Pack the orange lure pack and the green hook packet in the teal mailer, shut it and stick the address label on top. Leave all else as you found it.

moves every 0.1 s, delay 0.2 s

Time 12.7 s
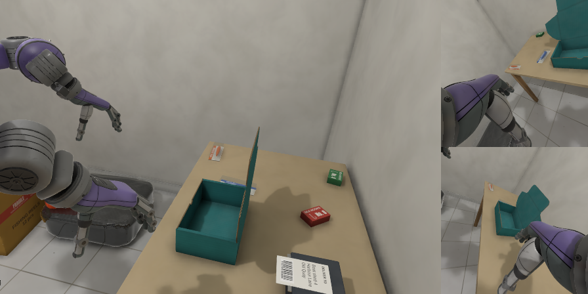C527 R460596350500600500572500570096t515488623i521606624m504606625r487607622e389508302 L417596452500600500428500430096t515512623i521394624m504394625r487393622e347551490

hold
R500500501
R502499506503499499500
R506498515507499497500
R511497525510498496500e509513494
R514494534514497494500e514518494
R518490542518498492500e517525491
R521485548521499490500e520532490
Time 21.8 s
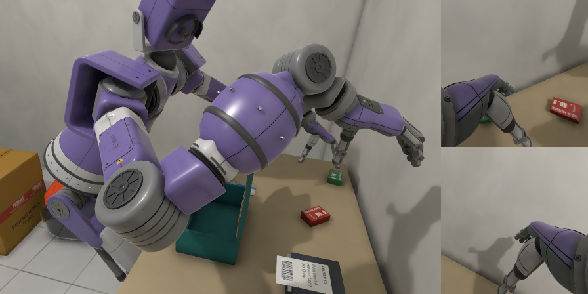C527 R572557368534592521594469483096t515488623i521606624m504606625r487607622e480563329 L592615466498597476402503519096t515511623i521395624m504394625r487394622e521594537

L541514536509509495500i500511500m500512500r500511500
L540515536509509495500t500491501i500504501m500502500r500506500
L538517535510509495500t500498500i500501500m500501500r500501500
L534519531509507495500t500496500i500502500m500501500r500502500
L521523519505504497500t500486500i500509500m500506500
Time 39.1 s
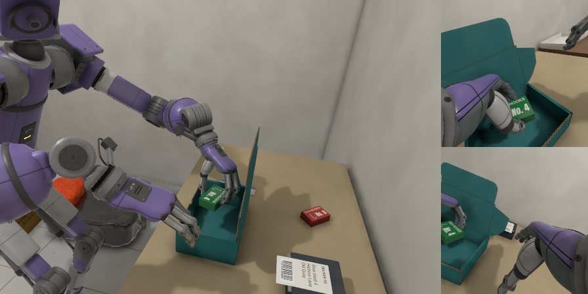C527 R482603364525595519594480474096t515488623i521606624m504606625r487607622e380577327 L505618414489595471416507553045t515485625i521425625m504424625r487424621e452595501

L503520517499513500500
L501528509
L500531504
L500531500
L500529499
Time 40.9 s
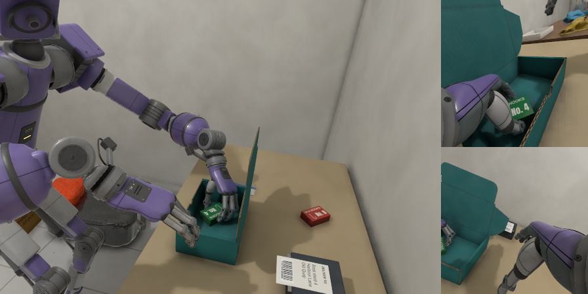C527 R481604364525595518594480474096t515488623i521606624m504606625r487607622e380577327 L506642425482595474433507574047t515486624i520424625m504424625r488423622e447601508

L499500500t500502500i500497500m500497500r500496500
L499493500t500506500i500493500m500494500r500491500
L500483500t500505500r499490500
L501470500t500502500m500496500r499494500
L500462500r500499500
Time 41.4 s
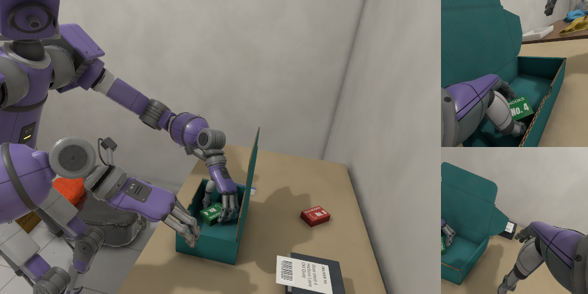C527 R482604364525595518594480474096t515488623i521606624m504606625r487607622e380577327 L506641425482595474433507574057t515490624i521419625m504419625r488417622e447601508

L500456500
L500456500
L500460500r500501500
L500470500
L500483500
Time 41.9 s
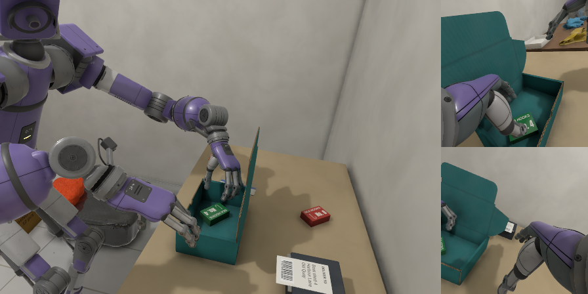C527 R482603364525595518594480474096t515488623i521606624m504606625r487607622e380577327 L506620425482595474433507573060t515491624i521416625m504416625r488414622e451594510

hold
hold
L500500500500501500500
hold
hold
L500502512502497500500t500502500i500497500m500497500r500498500
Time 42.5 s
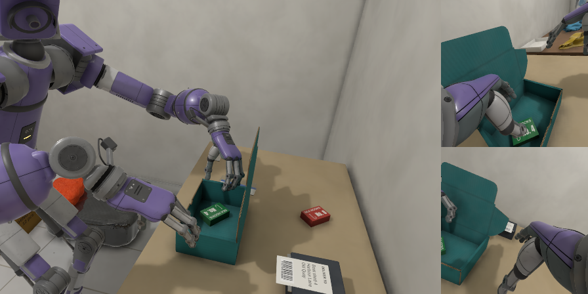C527 R482604364525595518594480474096t515488623i521606624m504606625r487607622e380577327 L506614425481595474433507574060t515491624i521416625m504416625r488415622e453591510

L499503527503494499500t500508500i500492500m500491500r500492500
L499505542505492497500e489499536
L498505550506491497500e485497541
L498506556507489497500e482496542
L498506558507488497500e479495541
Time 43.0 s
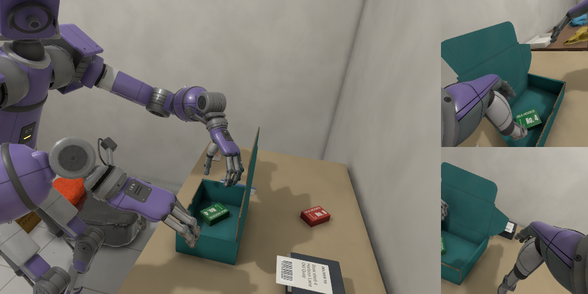C527 R482604364525595519594480474096t515488623i521606624m504606625r487607622e380577327 L506615435485596477428505569072t515497624i521410625m504409625r488409622e450591518

L499507559507488497500
L499506557506489497500
L498506556507489497500
L498506557507489496500
L499506557507489496500
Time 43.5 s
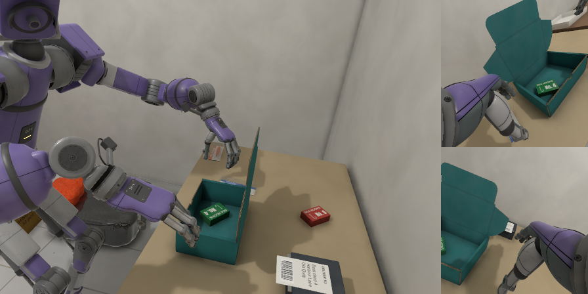C527 R482603364525595519594480474096t515488623i521606624m504606625r487607622e380577327 L506618465495599486416503554076t515499624i521408625m504407625r488407622e439588539

L499507558507489497500
L499506558507488497500
L498507556507488497500
L498506557507489497500e477476522
L498507557507489497500e477475520
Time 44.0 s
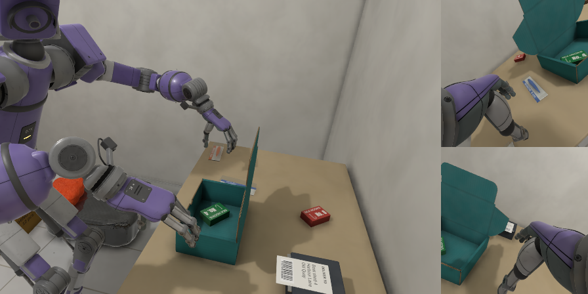C527 R482604364525595519594480474096t515488623i521606624m504606625r487607622e380577327 L506622496503600498407504535076t515499624i521408625m504407625r488407622e426581555

L499509554507489497500e481478515
L499513547506490497500
L499520529504494498500
L500524512
L500517501
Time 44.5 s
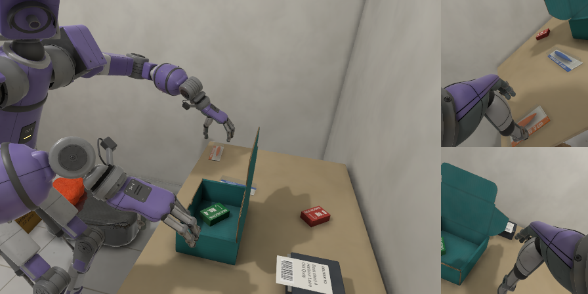C527 R481603364526595519594480474096t515488623i521606624m504606625r487607622e380577327 L506626524508599511402506517076t515499624i521408625m504407625r488407622e416570564

L500506500
hold
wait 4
L501499500
hold
hold
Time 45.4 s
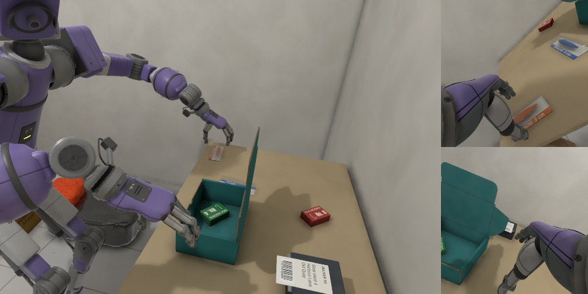C527 R482603364525595518594480474096t515488623i521606624m504606625r487607622e380577327 L506633528509599513401507515076t515499624i521408625m504407625r488407622e415571564

hold
L501508500500499500500t500493500i500506500m500505500r500505500
L501516501
L501519501i500506500m500505500r500505500
L501517501t500495500i500506500m500505500r500505500
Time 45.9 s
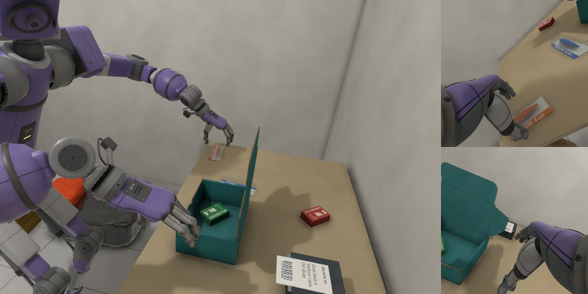C527 R481603364525595518594480474096t515488623i521606624m504606625r487607622e380577327 L506634528509599513401507514071t515496624i521411625m504410625r488409622e415572564

L500516500t500495500i500506500m500505500r500505500
L500514500t500495500i500505500m500505500r500505500
L500509500t500496500i500505500m500505500r500505500
Lt500496500i501505500m500505500r500505500
Lt500496500i501505500m500505500r500505500
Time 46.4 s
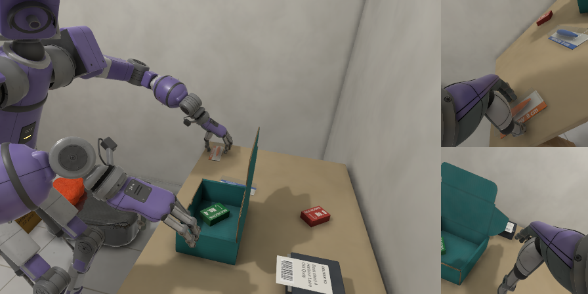C527 R482604364525595518594480474096t515488623i521606624m504606625r487607622e380577327 L507643528509599513401507514055t515488624i520420625m504417625r488417622e416577562

Lt500496500i500505500m500505500r500505500
Lt500496500i500504500m500504500r500505500
Lt500496500i500504500m500504500r500505500
Lt500501500i500499500m500504500r500505500
Li500499500m500504500r500505500
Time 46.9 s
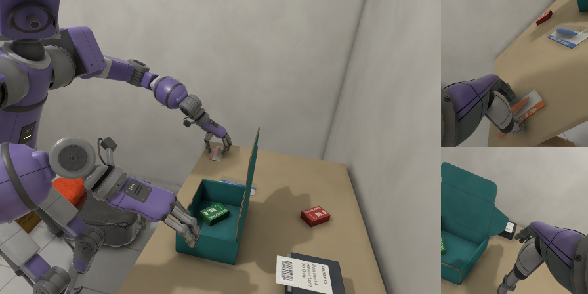C527 R482604364525595518594480474096t515488623i521606624m504606625r487607622e380577327 L507643528509599513401507514043t515483624i521426625m504424625r488425622e416577562

Lm500504500r499500500
Lm500504500r500499500
Lt500498500m500499500r500501500
Lt500492500i500503500m500501500r500501500
Lt500487498i500506499m500502499r500502500
Lt500485498i500508499m500505499r500503499
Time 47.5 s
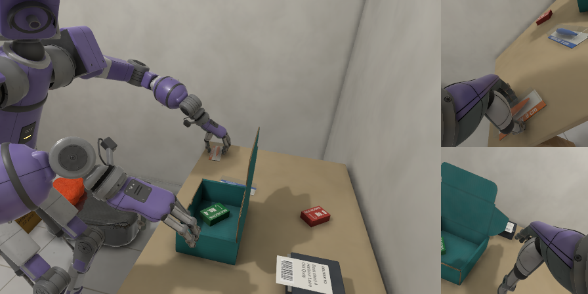C527 R482604364525595518594480474096t515488623i521606624m504606625r487607622e380577327 L507643528509599513401507514044t515485624i521426625m504429625r488427622e416577562

hold
Lt500486498i499508499m500507499
L500498500
L500488500
L500476498
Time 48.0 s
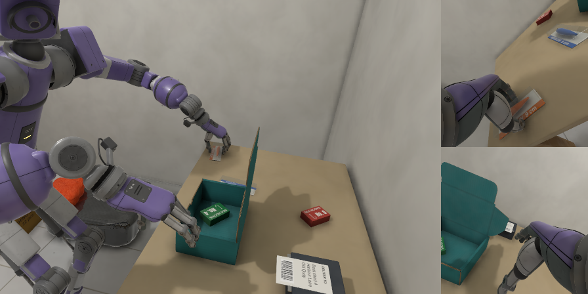C527 R482604364525595518594480474096t515488623i521606624m504606625r487607622e380577327 L507643528509599513401507514039t516482624i521428625m504428625r487428621e416577562

R500500500 L500470487500502500500
L501470473500505500500
L501477457500508500500
L501484447500510500500
L501487441500511500500
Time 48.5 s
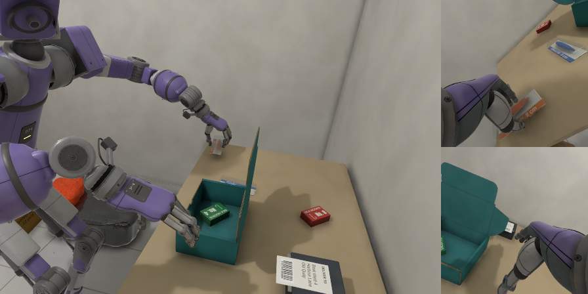C527 R482603364525595518594480474096t515488623i521606624m504606625r487607622e380577327 L507632522509599513402507517039t516482624i520428625m504429626r487429621e417574563

L501488440500511500500e526520477
L501488441500511500500t499485497m501506498e527517475
L502488441499511500500e528516471
L502488439499512500500e528515468
L501488440500511500500
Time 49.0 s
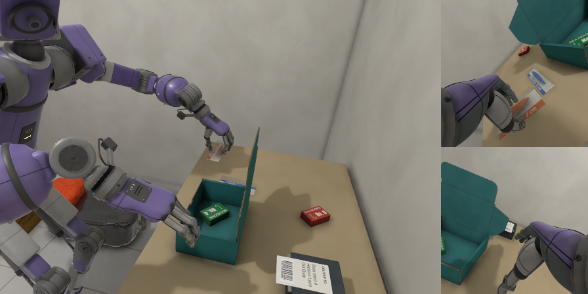C527 R482604364525595518594480474096t515488623i521606624m504606625r487607622e380577327 L507625493511599511407507535039t516482624i520428625m504429626r487429621e428584552

L501488441500511500500
L501488441500511500500
L501490442500511500500
L500491442500511500500
L500492440499511500500
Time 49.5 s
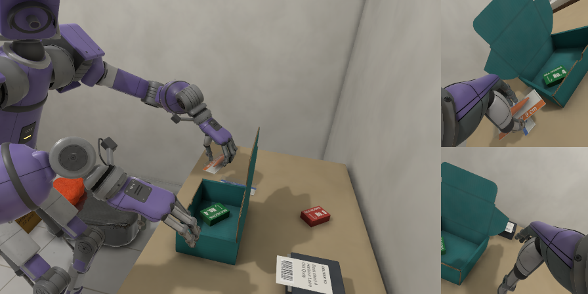C527 R482604364525595518594480474096t515488623i521606624m504606625r487607622e380577327 L507619462513599508416507554038t516482624i520429625m504429625r487429621e443591533

L500493439499511500500e520497456
L499495439500511500500e517495455
L499496440500511499500e514494454
L499497443499511499500
L499499447499510500500
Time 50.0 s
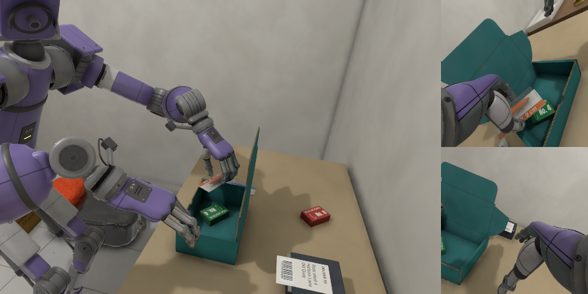C527 R482604364525595518594480474096t515488623i521606624m504606625r487607622e380577327 L507615430514599506428506569038t516482624i520429625m504429625r487429621e453590510

L499506462500507500500
L499511476500504499500
L500510491t498485498i501507499m500506498r500501500
L500504498499501500500
hold
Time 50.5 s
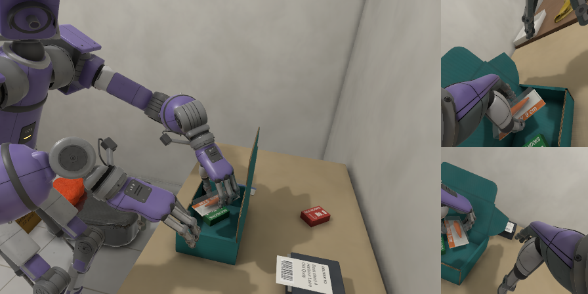C527 R482604364525595518594480474096t515488623i521606624m504606625r487607622e380577327 L506616407515599504439506579038t516482624i520429625m504429625r487429621e455589491

hold
hold
L501509500500502500500
L502519499500505500500
L502527500
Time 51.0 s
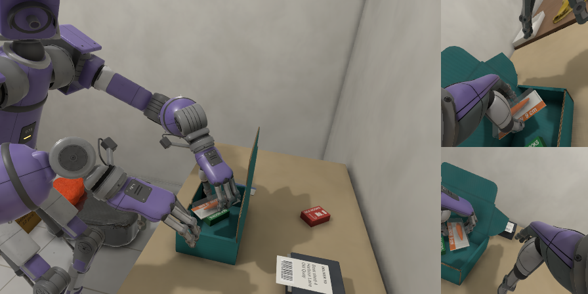C527 R482604364525595518594480474096t515488623i521606624m504606625r487607622e380577327 L506617407515599503440507580039t514483625i522429625m504429625r487428622e455589491

L501529500t501485497i499506499
L500531500
L500530500
L500525500
L499520500
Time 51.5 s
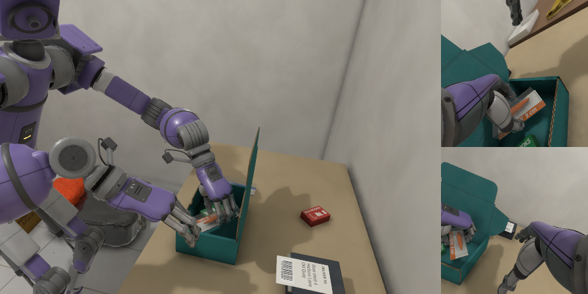C527 R482604364525595518594480474096t515488623i521606624m504606625r487607622e380577327 L507630406515599502443507582039t515482625i521429626m504429625r487428621e452594491

L500516500
L500514500
L500508500
hold
L500500500
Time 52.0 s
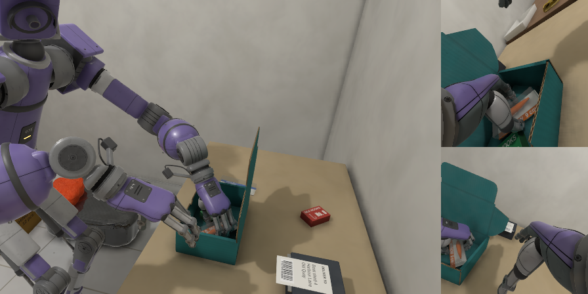C527 R482604364525595518594480474096t515488623i521606624m504606625r487607622e380577327 L507641406515599502443507582039t515482624i521429626m504429625r487429621e450599490

hold
Rt500502501i500498501m500497500r500497500 Lt500489498i500505498m500505498
Rt500508501i500492501m500492500r500492500 Lt500496500i500502500m500502500r500501500
Rt500511501i500489501m500488500r500488500 L500499500t500501500i500499500m500499500r500499500
Rt500512500i500487500m500488500r500488500 Lt500501500i500498500m500498500r500498500
R500501502501500500500t500512500i500489500m500488500r500488500 L500500500t500501500i500498500m500498500r500497500
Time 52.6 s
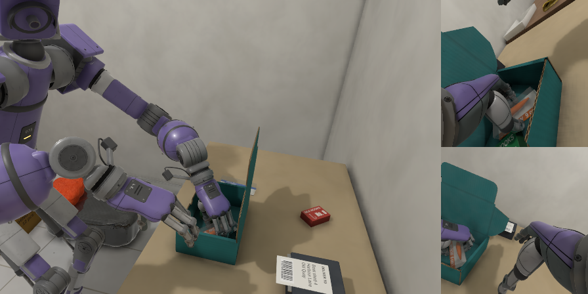C527 R482604364525595518594480474093t515493624i521600626m504601625r488601622e380577327 L506642406515599502443507582040t515483625i521428625m504429625r487429622e450599490

R501505512504498501500t500513500i500488500m500488500r500488500 Lt500502500i500497500m500498500r500497500
R502511525508495502500t500514500i500488500m500488500r500488500 L500499500t500505500i500493500m500493500r500493500
R504517539512492504500t500513500i500488500m500488500r500488500 L500491500t500504500e504494502
R505521549515490504500t500511500i500489500m500488500r500489500 L500481500t500501500
R505523553517489504500t500506500i500496500m500498500r500494500 L500469500t500498500i500499500
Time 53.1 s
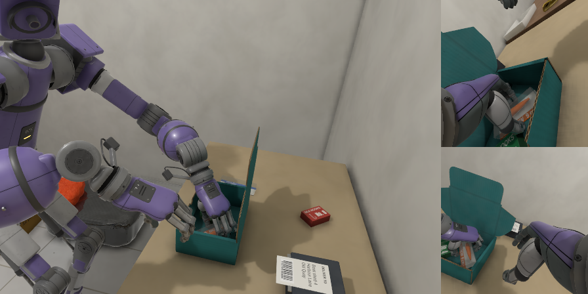C527 R482607371523594527596483477054t515512624i521581625m504582625r488582622e381579328 L506641406515599502443507582050t515487625i521423626m504423626r487423622e450599490

R504523552517490504500t500498500i500499500m500499500r500499500 L500459500
R504518542514492504500t500502500i500498500m500498500r500498500e515516514 L501452501500499500500
R503514532510494503500t500508499i500493499m500495499e512511511 L500448502499497499500
R502508517506496501500t500501500i500498500m500498500 L500444505496492497500
R500503506t500505499i500497499m500498499 L500443509494488496500
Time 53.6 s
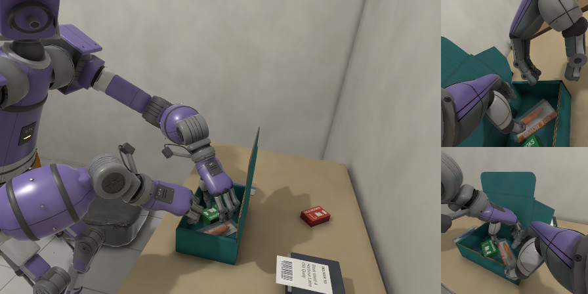C527 R484617397509584554599495491040t515519624i521573625m504575625r488574622e390589335 L507622407516599502442507581051t515486625i521420625m504420625r487420622e454592491

Rt500498500i500502500m500500501 L500440511492486495500
L500441511492485495500e507482505
Rt500498501 L500440511492484494500e508479502
L502440510492483494500e508478498
L510445508492483494500
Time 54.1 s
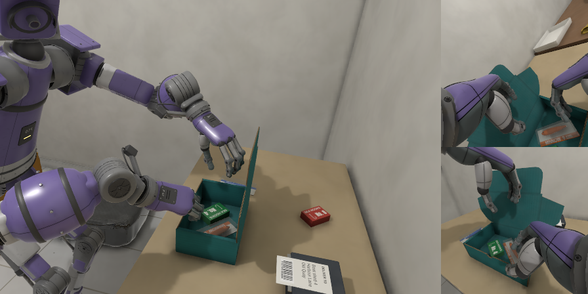C527 R485618400508582557600496493035t515522624i521571625m504573626r488573622e392591336 L507591411524597494427522564051t515486625i521420625m504420625r487420622e458584494

L520448505491482493500
L534462500491483494500
L543478495492485494500
L535496495495490496500
L521507496497494497500
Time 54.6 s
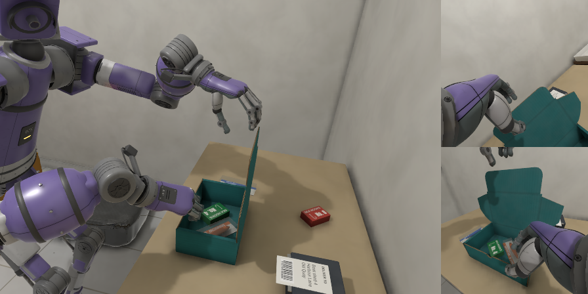C527 R485618400508582557600496493036t515521625i521572625m504573626r488573622e392591336 L518566413537592488414539534051t515486625i521420625m504420625r487420622e461573489

L510509498
hold
hold
hold
hold
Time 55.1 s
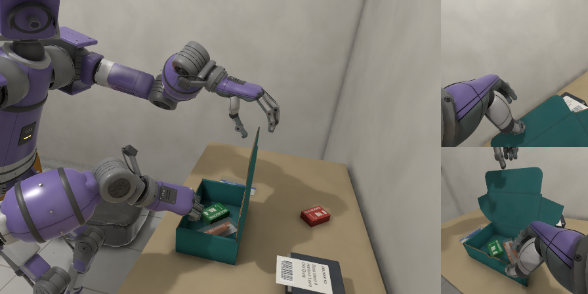C527 R485618400508582557600496493036t515521625i521572625m504573626r488573622e392591336 L526567412541590488414543526051t515486625i521420625m504420625r487420622e461572485

hold
hold
hold
L500500501
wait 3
R501508503t500506500i500496501m500494500r500495500 L500507500t500495500i500505500m500505500r500505500
R501517505 L500513500500500499500
R501522507t500506499i500496500m500494499r500495500 L500516500t500495500i500505500m500505500r500505500e498509506
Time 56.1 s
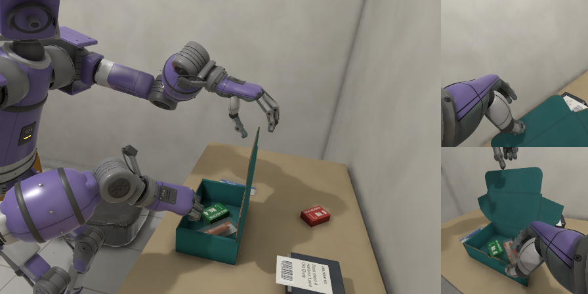C527 R485618400508582557600496493036t515521625i521572625m504573626r488573622e392591336 L526567412541590488414543526051t515486625i521420625m504420625r487420622e461572485

R501520507t500505500i500493500m500494500r500495500 L500514501500500498500t500495500i500505500m500505500r500505500e498508506
R501521507t500505500i500493500m500494500r500495500 L499515501t500495500i500505500m500505500r500505500e498509506
R501519505t500503500m500495500r500495500 L500514500499500499500i500505500m500505500r500505500
R501513504t500504500i500493500m500494500r500495500 L500510500499499498500t500495500i500505500m500505500r500505500
Rt500504500i500493500m500494500r500495500 L499504500499500497500t500495500i500505500m500505500r500505500
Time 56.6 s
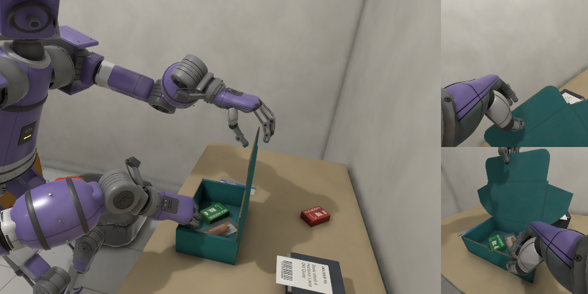C527 R485628403508582557600495493019t515530624i521564626m504563626r488565622e392595339 L526574412543589488415545526037t515479625i521428626m504428625r487428622e460577487

Rt500504500i500493500m500494500r500495500 L499500500499500497500t500495500i500505500m500505500r500505500
Rt500505500i500493499m500494499r500495500 L499500500499500497500t500495500i500506500m500505500r500505500
Rt500505500i500494499m500494499r500495500 L499501500499500497500t500494500i500506500m500505500r500505500
Rt500505500i500498499r500494500 L500501500499500497500t499495500i500506500m500506500r500505500
Rt500503499i500497499m500500499r500493500 L500500500499500497500t499494500i500506500m500506500r500505500
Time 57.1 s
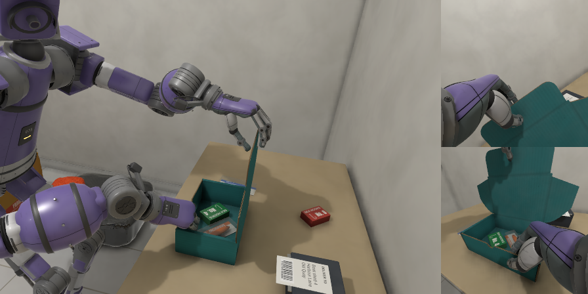C527 R486631404508582557600496493005t515535624i521555626m504555626r488558622e392597340 L526577412547587486417549525022t516473625i521435626m504435626r487435622e459580489

Rt501511496i499493497m500499499r500493500 L500500500500500497500t500494500i500506500m500506500r500505500
Rt502519492i499488495m500497498r500496500 L499500501500500497500t500494500i500506500m500506500r500505500
Rt502521491i499486494m500496498r500499500 L499500501499500497500t500494500i500506500m500506500r500505500
Rt502521491i499485494m500495498 L499500500499500497500t500498499i500502499m500503499r500506500
Rt502520492 L500501500499500497500t501490496i499506497r500507500
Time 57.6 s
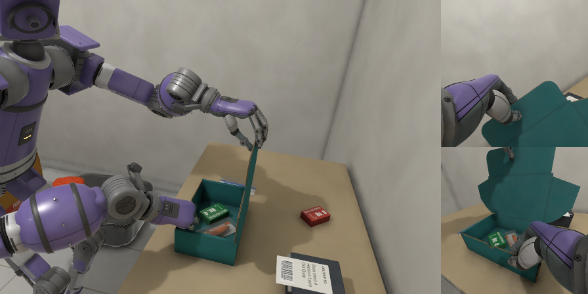C527 R485631404508582557600496493000t515538624i521553625m504551624r488549622e392597340 L526577412552584485419554524006t515465625i521444626m504444626r487443622e458582490

Rm501496498r500499500 L500501500499500497500t502482493i499511495m500502498
L499501500499500496500t503476490i499512495m501504497r501504498
L498501500498500492500t502478491r501506497
L496502501496500487500m500504498
L495502502495500483500t502479492m500504498r501505498
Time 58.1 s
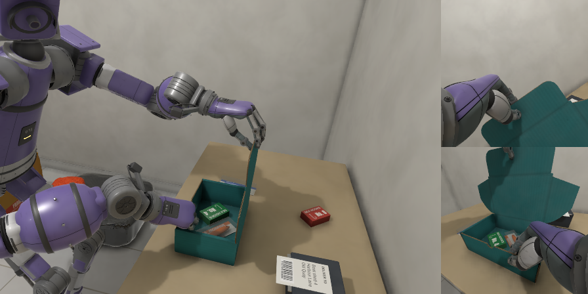C527 R486631404508582557600495493000t516539624i523552626m504550624r488549622e392597340 L526577412557581483423559523001t515463624i521447625m504447625r487448623e458584492

L494503502495500482500r502506498e490519512
L493504502495500482500e489519511
L491505502495500482500e487521509
L489507503495499482500e486523508
L489509503495499482500
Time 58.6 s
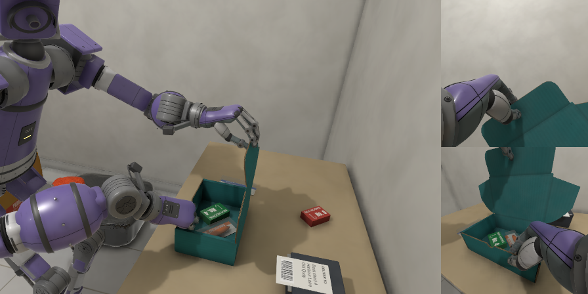C527 R486631404508582557600495493000t516539624i523552626m505550624r488549622e392597340 L524577413576561477441579518002t515463624i521446625m504447624r487447623e453593497

L488511503494500481500
L488513503495500482500i499513495r501508496
L489516503495500484500
L491518502496499485500
L492521502496499487500
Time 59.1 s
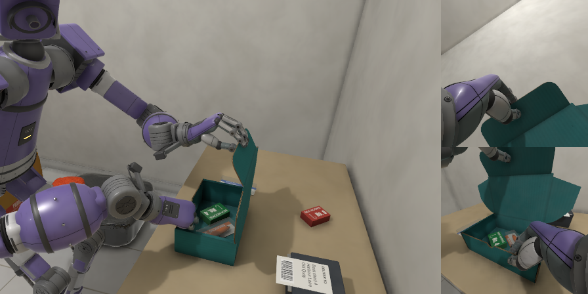C527 R486631404508582557600495493000t516539624i523552626m505550624r488549622e392597340 L517580414591532473469595510001t515462624i521445625m504446625r487447623e446604501

L493521502496500489500
L496522501497500491500e495505499
L499521500498500494500
Ri497484493m500497499r500498499 L500522500498500495500
L500519500
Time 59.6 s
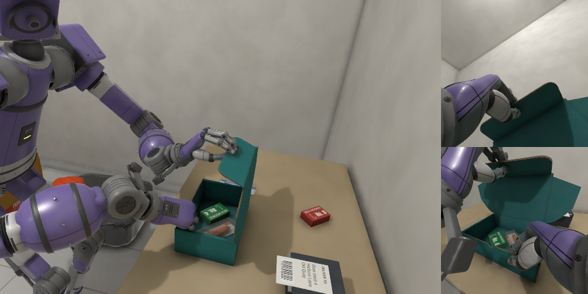C527 R486631404508582557600495493000t516539624i523552626m505550624r488549622e392597340 L513587415595510472491600503000t515460624i520447625m504447624r487448623e440610501

L501507500500499504500
Ri491484492 L502493500502499510500t503481492i500509496m500503499r501507496
L503485500503500513500
L504483500504500515500
Ri498486494r501497498 L505485500504500516500
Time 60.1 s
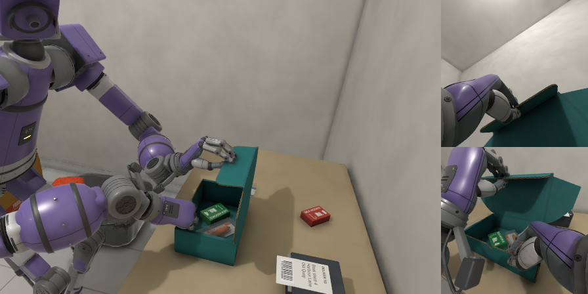C527 R486631404508582557600496493000t517537624i527551626m505550624r488547622e392597340 L512591415596510472491600503000t515461624i520449624m504448624r487449622e439611501

Rt503515494i500491496m500499499r501498499 L506485499504500516500e510490499
L505487499503500514500e512487498
Rr500499499 L505488499503500513500i499508497m500502500r501505497
L503493499502500509500
hold
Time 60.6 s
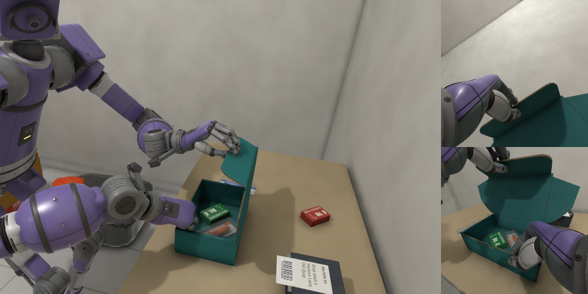C527 R485631404508582557600496493000t515538624i520552625m504551624r488548622e392597340 L515584415589537473465593511000t515461624i521448624m504448624r487449621e443607501

hold
hold
Rt501507498i500495499m500499500r500499500 Lt501490497i500505498m500501499r501503499
Rt500501500i500499500m500499500r501500500 L500499500t500499500i500501500m500501500r500501500
Rt500499500i500501500m500501500r500501500 Lt500501500i500499500m500499500r500499500
Rt500499500i500502500m500502500r500502500 L500500500t500501500i500498500m500498500r500498500
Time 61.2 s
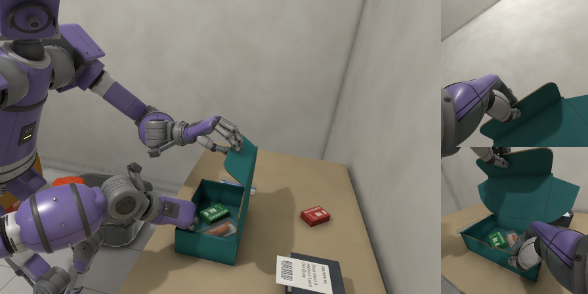C527 R486631404508582557600495493000t515538624i520552625m504551624r488548621e392597340 L515583415586544474458590513000t515461624i521448625m504447625r487448621e445605501

Rt500498500i500502500m500503500r500503500 L500501500t500501500i500497500m500497500r500497500
R500499499t500498500i500503500m500503500r500503500 L499500500t500502500i500497500m500497500r500497500
R499489497t500492500i500511500m500511501r500513500 L492494502t500508500i500490500m500490500r500489500
R499478493t500487500i500515500m500513500r500518501 L484488505t500514500i500486500m500487500r500484500
R498470489t500487500i500515500m500513500r500515500 L480485512499501502500t500513500i500486500m500487500
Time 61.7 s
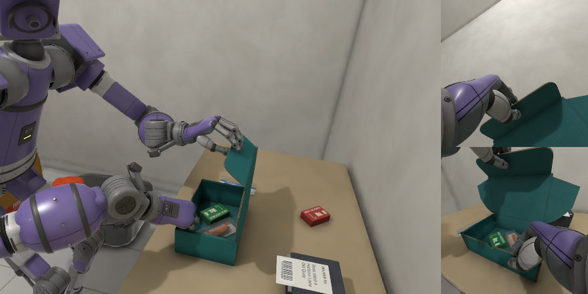C527 R485631404508582557600496493004t515535624i520555626m504554624r488551621e392597340 L515583415586544474458590513004t515463624i521444625m504444625r487445622e445605501

R498467483501501500500t500492500m500511501r500509500 L481487521498502506500t500509500i500491500m500490500r501490500
R499467469502502501500i501504500m500507501r500507499 L487495538495504514500e497492538
R500471456503502501500r500505500 L494503552493506520500e493486555
R506474448504503501500 L502511558492507524500e488480564
R514479445504504500500 L510517558491508525500e483474565
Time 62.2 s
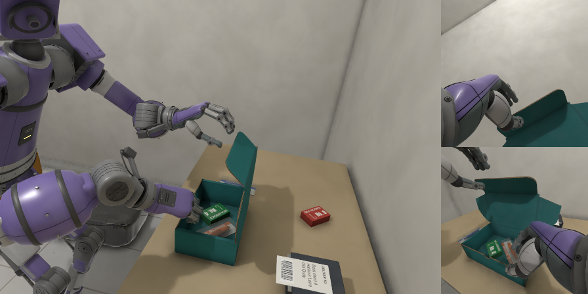C527 R485616395508581558600496491035t515522624i520572626m504571625r488570622e390590335 L507578424580551470449586511034t515478624i521429625m504428625r488428622e444604510

R525487448504504500500 L520523552491508525500
R534495451504503501500 L528528548492508525500
R539499453504503501500 L531531546492508525500
R540501457504504500500 L532531545491508524500
R539501476504504500500 L532529540491507524500
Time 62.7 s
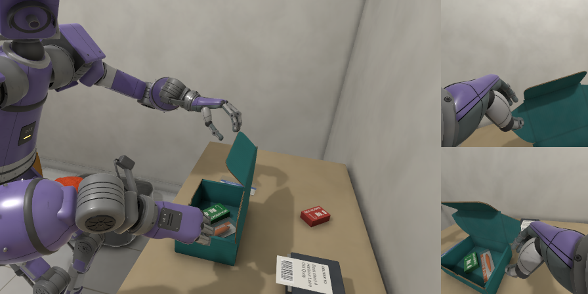C527 R494607368511577563599498485036t515521624i521572626m504572626r488573622e391584332 L513588451547574452419558510036t515478624i521428625m504427625r488427622e436591540

R538501497504504501500 L533527535491506523500e510488497
R532501515503504501500 L534524514491506523500e523502475
R521502523502503500500 L533521488491508523500
R510502517 L527513472493507520500
R503501506 L520508472495505515500
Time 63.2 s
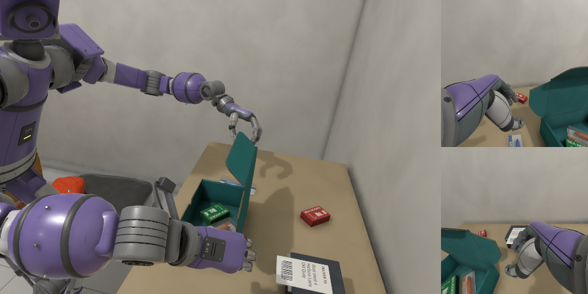C527 R513607360514571569598500480036t515521624i521572626m504572626r488573622e409582343 L529603469507577437403521515036t515478624i521428625m504427625r488427622e439582543

R500499501500501500500 L511504482498502508500
R500499501 L504502493499501503500
L501501500
hold
hold
